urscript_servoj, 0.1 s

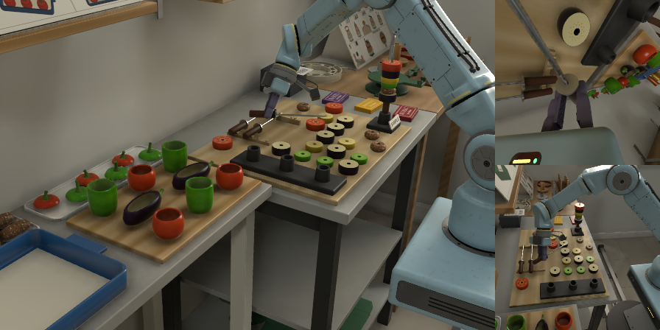R joints 20 44 -3 87 17 76 -100, 615 -109 104, 8 54 -84, -60 70 39, 17. Torso joints 465. Camera -20 1098 636, 45 -78 -45, -86 -51 2
servoj([0.3413, 0.7604, -0.0542, 1.5129, 0.3024, 1.3217, -1.7537])
rq_move(196)
set_torso([0.465])

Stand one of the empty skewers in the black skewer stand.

servoj([0.3192, 0.7561, -0.0984, 1.5287, 0.3799, 1.3950, -1.5208])
rq_move(255)
